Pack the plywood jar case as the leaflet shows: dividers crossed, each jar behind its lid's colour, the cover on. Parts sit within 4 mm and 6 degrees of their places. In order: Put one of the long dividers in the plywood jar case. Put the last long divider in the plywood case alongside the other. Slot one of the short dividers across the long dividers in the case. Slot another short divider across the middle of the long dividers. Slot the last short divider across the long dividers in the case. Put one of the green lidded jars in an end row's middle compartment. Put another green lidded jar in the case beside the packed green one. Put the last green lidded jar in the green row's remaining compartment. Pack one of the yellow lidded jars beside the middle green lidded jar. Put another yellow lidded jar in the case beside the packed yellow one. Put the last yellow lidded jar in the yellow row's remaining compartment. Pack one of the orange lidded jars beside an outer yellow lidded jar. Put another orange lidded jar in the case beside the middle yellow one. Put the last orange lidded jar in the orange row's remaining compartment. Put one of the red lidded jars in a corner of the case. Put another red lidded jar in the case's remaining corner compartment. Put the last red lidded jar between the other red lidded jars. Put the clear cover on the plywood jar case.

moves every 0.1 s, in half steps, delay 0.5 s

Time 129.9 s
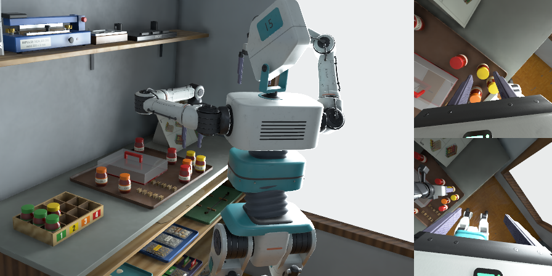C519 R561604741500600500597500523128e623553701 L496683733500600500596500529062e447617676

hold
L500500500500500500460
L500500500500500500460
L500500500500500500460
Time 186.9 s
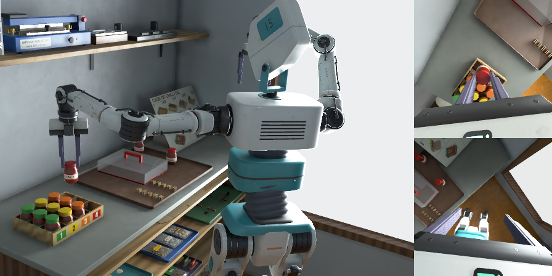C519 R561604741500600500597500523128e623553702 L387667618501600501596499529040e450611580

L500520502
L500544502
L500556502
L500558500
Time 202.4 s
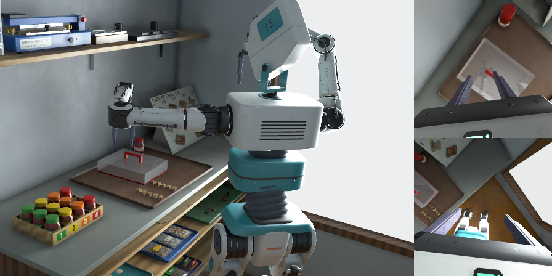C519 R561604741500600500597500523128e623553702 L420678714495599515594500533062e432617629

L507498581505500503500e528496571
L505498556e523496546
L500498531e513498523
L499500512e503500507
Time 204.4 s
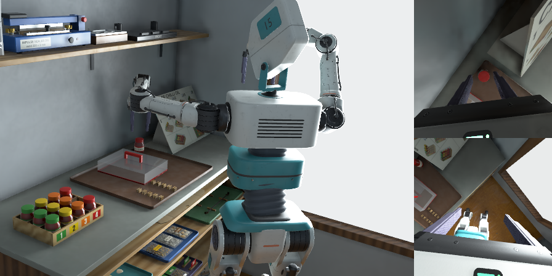C519 R566604745500600500598500518128e626552703 L430678767493597523596500529062e443616678

L500518498
L501536496
L501550494
L501556494
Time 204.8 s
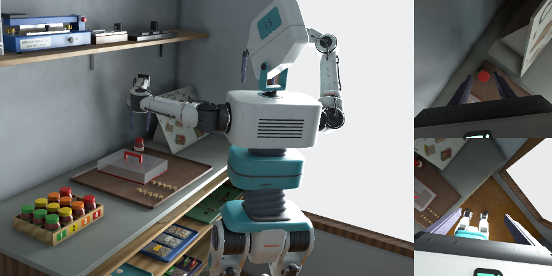C519 R566604745500600500598500518128e626552702 L430678768493597523596500529062e443616678

L501546496
L500530500
L500516502
L500506500
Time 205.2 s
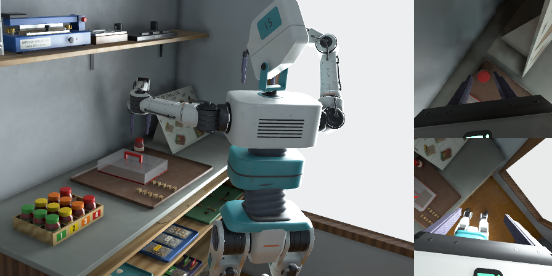C519 R566604745500600500598500518128e626552702 L430682767493597523596500529062e443618677

hold
L500498498500500500460
L500500500500500500460
L500500500500500500460
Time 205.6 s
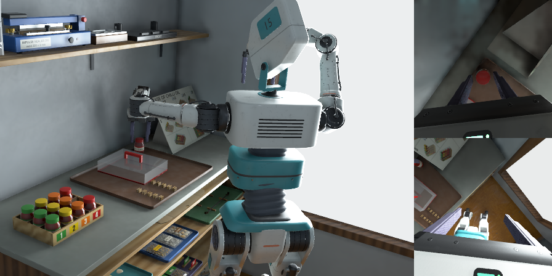C519 R566604745500600500598500518128e626552702 L431692767493597523596500529062e443622677

hold
L500500500500500500460
L500500500500500500490
L500500500500500500490
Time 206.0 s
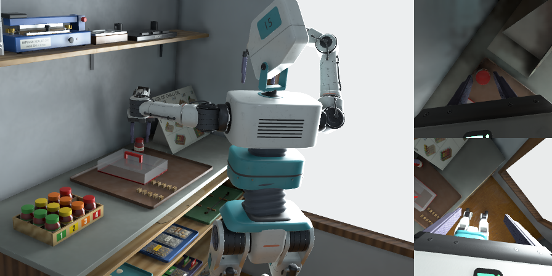C519 R566604745500600500598500518128e626552702 L431692767493597523596500529062e443622676

L500500500500500500490
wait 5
L500476500
L500450500
L500422500
Re500500500 L499406496e496460497
L496406472e486462479
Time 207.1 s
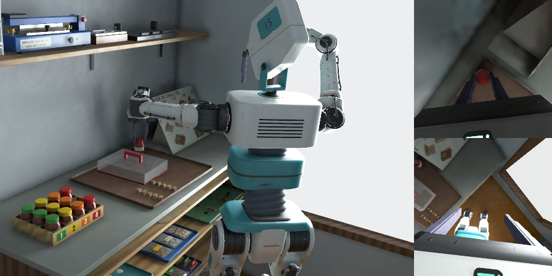C519 R566604745500600500598500518128e626552702 L431692767493597523596500529040e443622677

L489422447e475474454
L480454420e465484423
L478482401
L479496395
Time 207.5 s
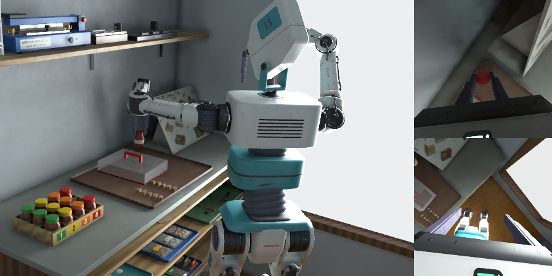C519 R566604745500600500598500518128e626552702 L431680766493597523596500529040e442619676

L477498395
L477500395
L478502393
L478502393
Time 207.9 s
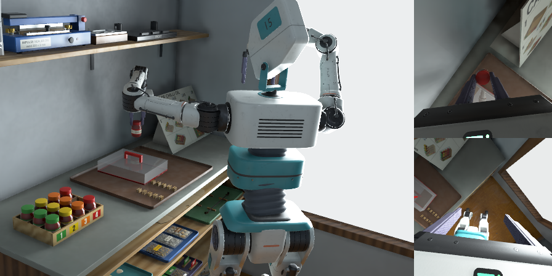C519 R566604745500600500598500518128e626552703 L428666756492597523596501529040e437612666

L477502395
L477500395
L479500395
L479500395
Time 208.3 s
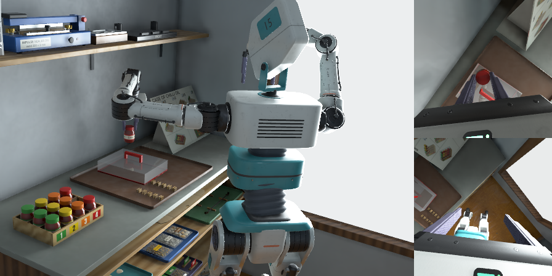C519 R566604745500600500598500518128e626552703 L423666730493597524596500529040e431614644

Re500498500 L477500395e531512412
L477500395e536516418
L477500397e538514424
L477500397e544510426
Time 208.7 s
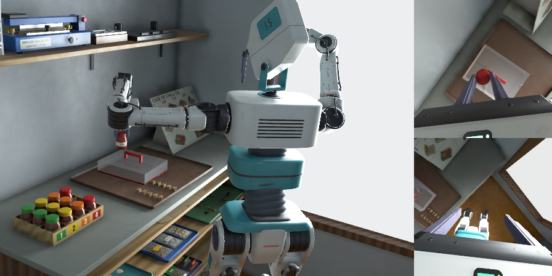C519 R566604745500600500598500518128e626552703 L418666707493597524596500529040e433616621

L479498397e547510430
L479498397e548512439
L477500395e548514445
L477500395e550512449
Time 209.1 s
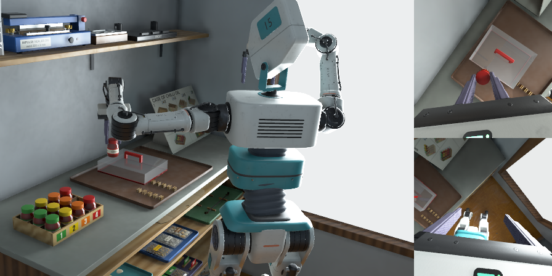C519 R566604745500600500598500518128e626552703 L413666687493597524596500529040e439618601

L477500397e546506457
L477498397e545504460
L477498397e539506469
L477500395e536504473
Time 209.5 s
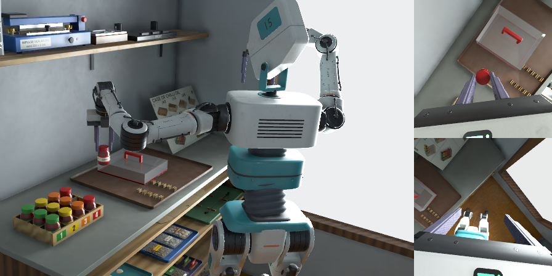C519 R566604745500600500598500518128e626552702 L409666665493597524596500528040e450620586

L477500395e534500476
L478500399e528502481
L481504408
L485516434
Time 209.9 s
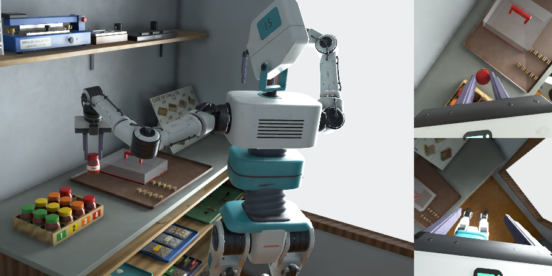C519 R566604745500600500598500518128e626553702 L404666642493597524596500528040e460622576

L492526461
L495520485
hold
hold
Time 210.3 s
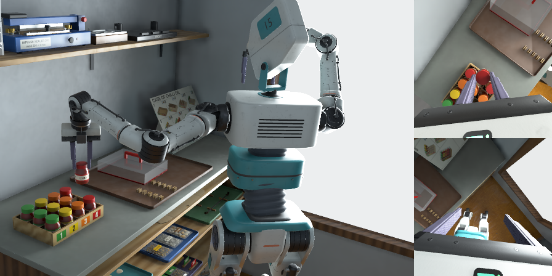C519 R566604745500600500598500518128e626552702 L399666619494597524596499528040e467623571

hold
L501520506
L499542512500498500500
L498554508
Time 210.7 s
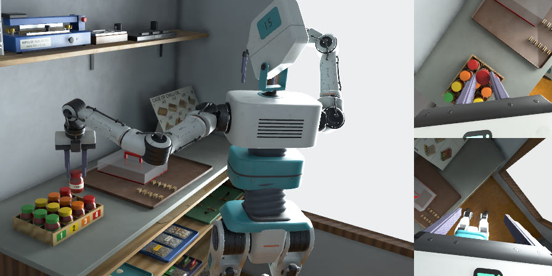C519 R566604745500600500598500518128e626552702 L396670609493597523596500528040e470624570

L500558502
L500558500
L500554500
L500542500
L500530500
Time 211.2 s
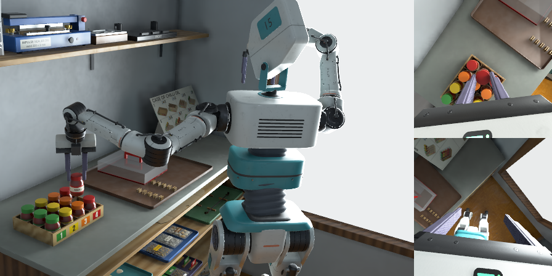C519 R566604745500600500598500518128e626552702 L396675610493597523596500529040e470626570

L502516500
hold
hold
L500500500500500500522
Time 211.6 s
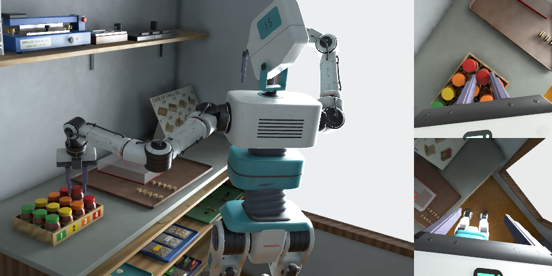C519 R566604745500600500598500518128e626552702 L396688610493597523596500529040e471631570

hold
hold
hold
hold
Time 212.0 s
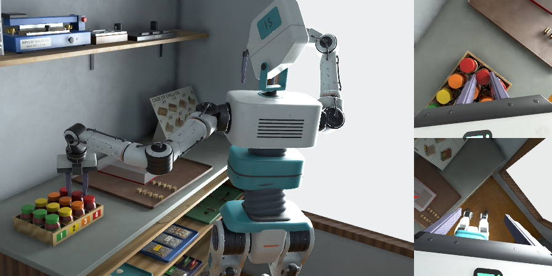C519 R566604745500600500598500518128e626552702 L396692611493597523596500529040e472632570

hold
L500488500
L500468500
L501446506e494486501
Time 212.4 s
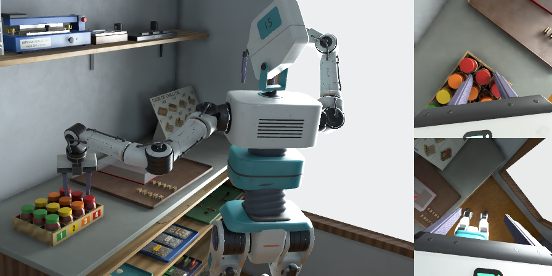C519 R566604745500600500598500518128e626552702 L396692611493597523596500529062e472632570

L505428515500496500500
L513436537498490500482
L525464567495484497500
L530488588495480497500
L532500593495478497500
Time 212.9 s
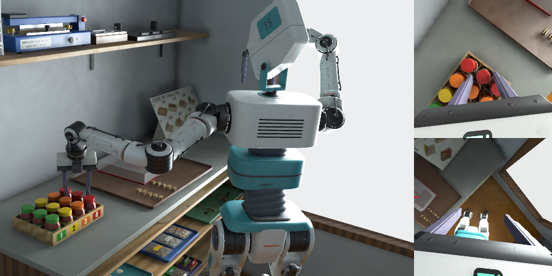C519 R566604745500600500598500518128e626552702 L396689611493597523596500529062e472631570

L532500593495476495500e465492521
L534500593495476495500e457496530
L534500593495478495500e451494537
L534500593497478495500e448488544
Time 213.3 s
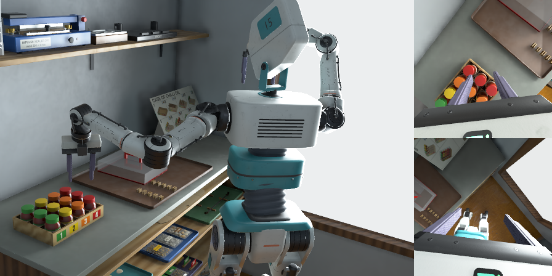C519 R566604745500600500598500518128e626552702 L399676619492598520593500536062e469627570

L534502593497476495500e447486548
L534500593495476495500e443488559
L534500593495476495500
L534500593497478495500
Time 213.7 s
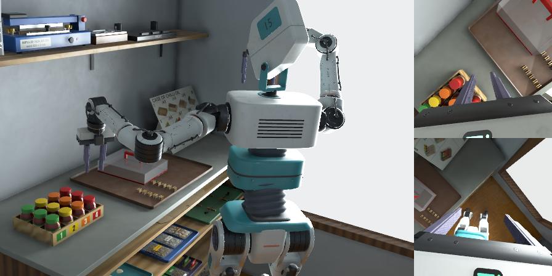C519 R566604745500600500598500518128e626552702 L406676639491599514585501552044e462625575

L534502591497478495500
L534500593497476493500
L536500593497476493500
L536500593497476495500
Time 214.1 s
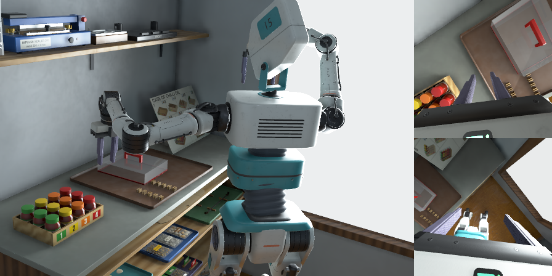C519 R566604745500600500598500518128e626552702 L413676657492599509576500565044e450622586

L534500593499478496500
L532500589499478494500
L526506573499482494500
L516518548498488498500
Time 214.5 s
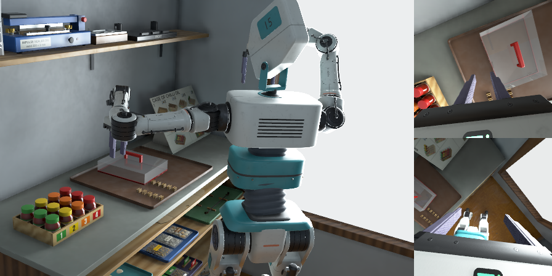C519 R566604745500600500598500518128e626552702 L420676677494600504564501577044e438618604

L509520524500494500500
hold
hold
hold
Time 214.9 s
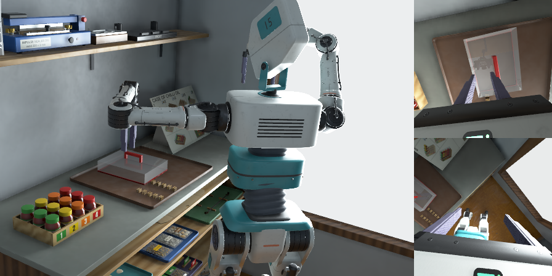C519 R566604745500600500598500518128e626552702 L428677698498600501549501587044e432615625

hold
L504514509500502500500
L507530516
L505544513500502500500
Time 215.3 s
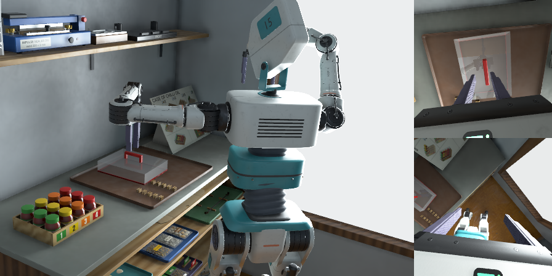C519 R566604745500600500598500518128e626552702 L431680707500600499542501591044e431615632

L501550504
L500542500
L500528500
L500514500
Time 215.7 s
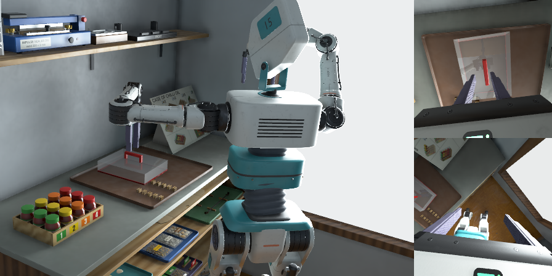C519 R566604745500600500598500518128e626552703 L431681707500600500543500590044e431615633

hold
hold
L500500500500500498460
L500500500500500500460
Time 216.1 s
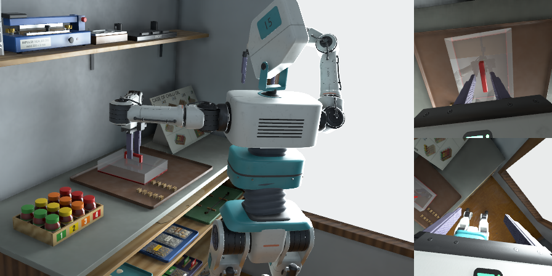C519 R566604745500600500598500518128e626552703 L432690709500600499543501590044e431616635

L500500500500500500460
hold
L500500500500500500460
hold
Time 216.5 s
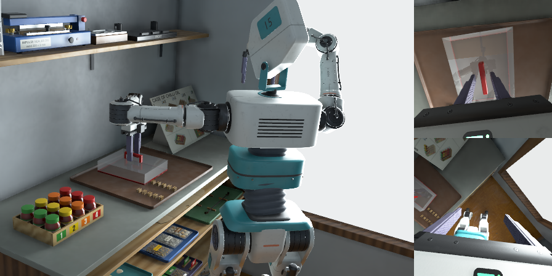C519 R566604745500600500598500518128e626552703 L432692709500600500544500590044e431617635

hold
hold
hold
hold
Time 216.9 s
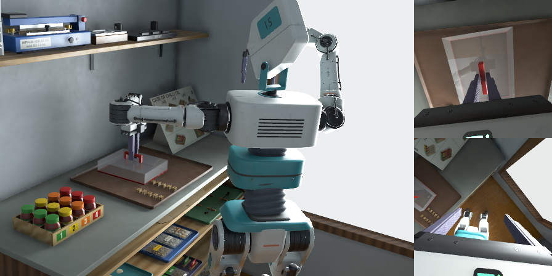C519 R566604745500600500598500518128e626552703 L432692709500600500544500590013e431617635

L500476500
L500450500
L500422500
L497406493500498500500
L490406471500490500500
L481422447500480500500
L471452424500472500500
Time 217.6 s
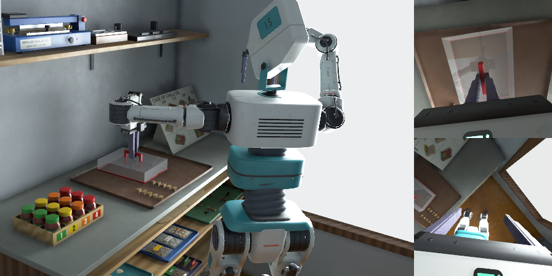C519 R566604745500600500598500518128e626552703 L432690709500600500544500590013e431616634

L464478409498466500500e512512423
Re498504500 L461494402498464500500e517522418
L461498402498464500500e523524419
L461500402500462498500
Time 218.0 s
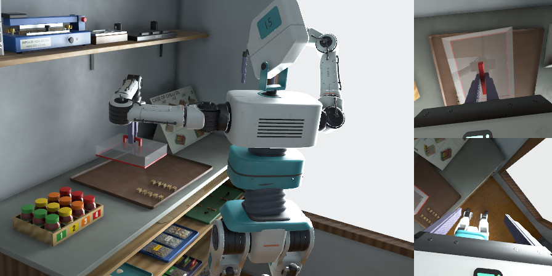C519 R566604745500600500598500518128e626552703 L430670705500600500539500592013e431615632

L462502400498462500500e533506421
L462500400498464500500e537486422
Re500502500 L463500402498464500500e542466427
L461498402500462500500e545456434
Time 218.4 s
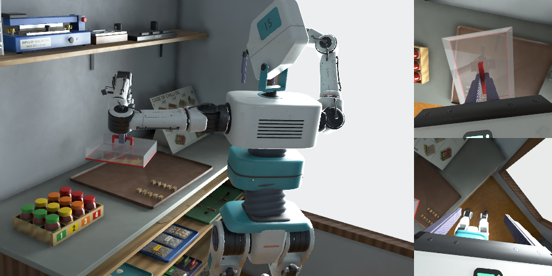C519 R566604745500600500598500518128e626553702 L423665685500600500514500599013e434617616

L461498402500464502500e545466440
L461498402500464502500e543468450
L461500402500464502500e539472459
L461498402498462500500e536486465
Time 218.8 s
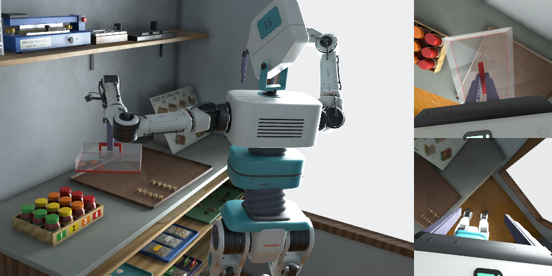C519 R566604745500600500598500518128e626552703 L415665666500600500489500599013e441618598

L461498402498462500500
L461500402500464500500
L462500400500464502500
L462500400498464502500
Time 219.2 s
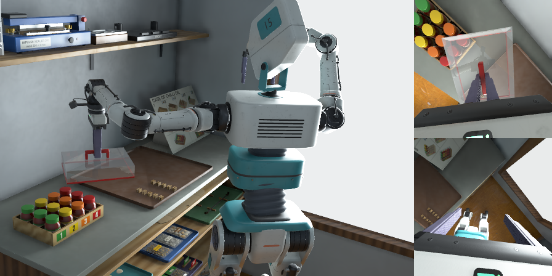C519 R566604745500600500598500518128e626552703 L406665642500600500459500591013e451610585

L461500402498464502500
L463502404498464502500
L466504411500466502500
L474516437500476500500
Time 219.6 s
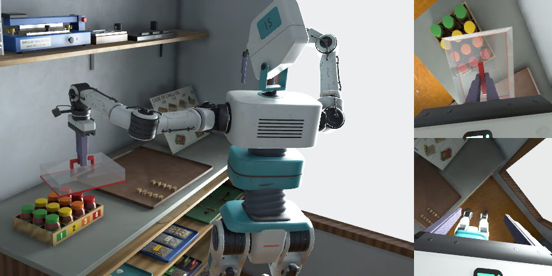C519 R566604745500600500598500518128e626552703 L397665620501600501435500576013e458608578

L487528467498488500500
L495522487498496502500
L498506498500498502500
hold
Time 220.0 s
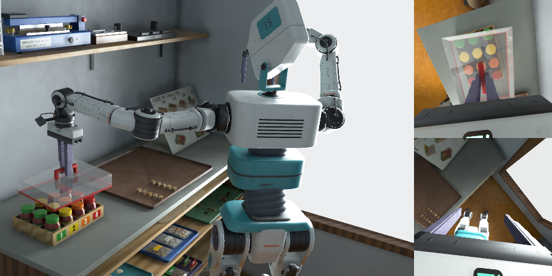C519 R566604745500600500598500518128e626552703 L389666599500600500417500555013e460607576

hold
L500518502
L499538504
L499548504
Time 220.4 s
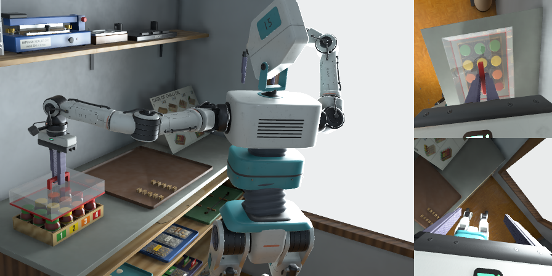C519 R566604745500600500598500518128e626552703 L386670592500600500412500547013e460609576

L500550502
L500542500
L500530500
L500524498
